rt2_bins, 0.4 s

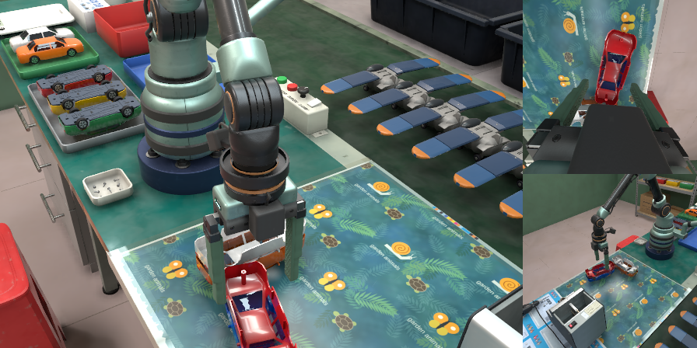R 390 -87 97, 0 0 -100, -12 -99 0, 80. Camera 799 -322 581, -70 42 -58, 51 86 -1

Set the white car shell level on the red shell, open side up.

0 102 142 134 129 128 233 0
